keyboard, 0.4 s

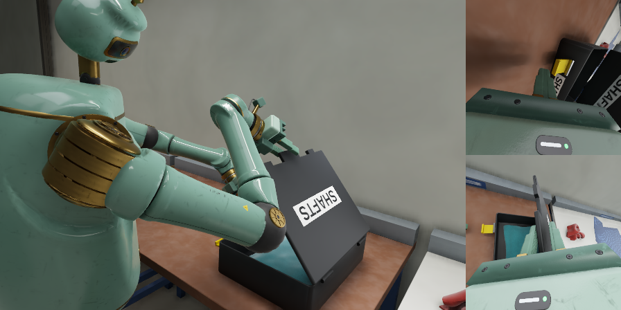R 161 191 823, 79 51 33, 60 -61 -51, 23. L 83 448 1036, 53 71 -45, 54 -70 -46, 0. Base. Camera 509, 1 24 97, 100 -4 0

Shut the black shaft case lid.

R> a10 f11 w8 k2 l2 x1
